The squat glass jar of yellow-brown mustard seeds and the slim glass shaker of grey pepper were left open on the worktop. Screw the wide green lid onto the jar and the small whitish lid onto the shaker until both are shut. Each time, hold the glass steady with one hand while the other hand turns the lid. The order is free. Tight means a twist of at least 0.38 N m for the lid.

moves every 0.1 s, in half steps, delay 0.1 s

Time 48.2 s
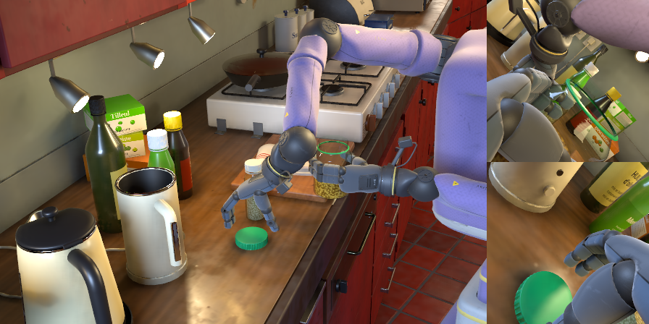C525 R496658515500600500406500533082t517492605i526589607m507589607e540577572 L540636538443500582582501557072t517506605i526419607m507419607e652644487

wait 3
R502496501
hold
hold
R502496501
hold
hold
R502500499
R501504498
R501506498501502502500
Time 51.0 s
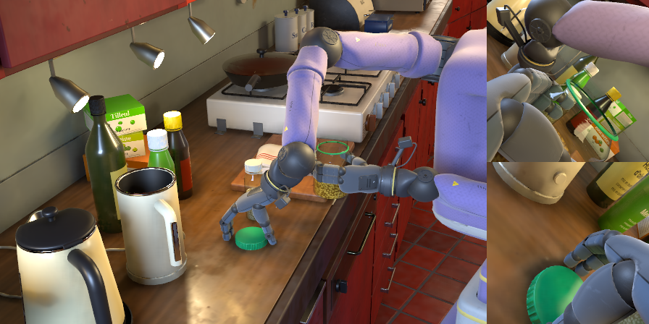C525 R495665514500600500406499534082t517492605i526589607m507589607e540581569 L540636538443500582582501557072t517506605i526419608m507419608e652644488

hold
Rt500504501i500497500m500497500
R504494499t500513501i500488500m500488500
hold
Ri500489500m500489500
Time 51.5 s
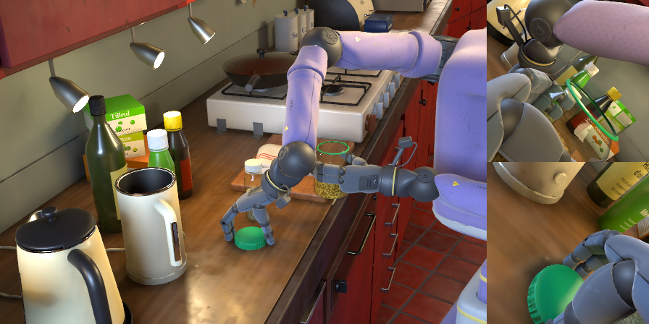C525 R495664514500600500406500534067t517500607i526582607m507582607e540581569 L540636538443500582582501557072t517506605i526419608m507419608e652644488

R502496501t499497499i500501500m500501500
Rt500511501i500491500m500496500
Rt501530499i500481497m500491499
Rt503542495i500471494m500486499
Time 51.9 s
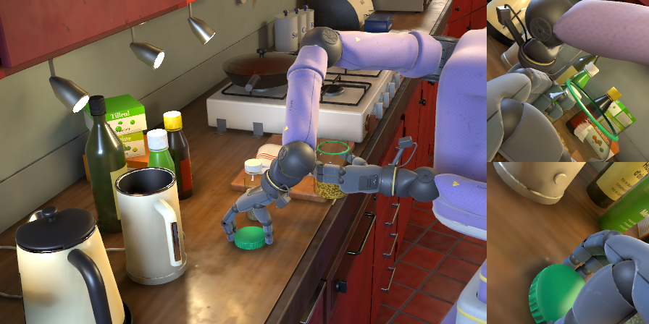C525 R495664514500600500406500534061t517502606i526579607m507579607e540581569 L540636538443500582582501557072t517506605i526419608m507419608e652644487

Rm500486499
Rt502540492i500470493m500484498
hold
hold
R504480501
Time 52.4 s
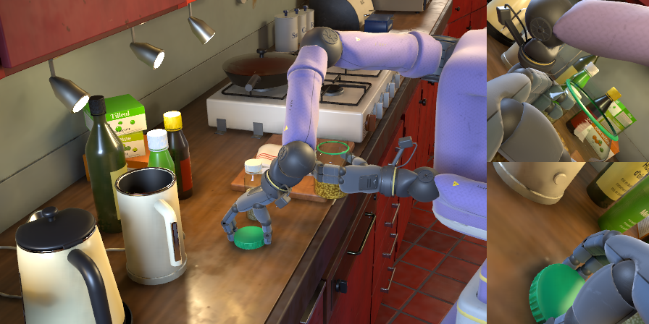C525 R495664514500600500406500534059t518504607i526578607m507578607e540581569 L540636538443500582582501557072t517506605i526419608m507419608e652644487

R505458503
R512432507
R522414510
R536404516
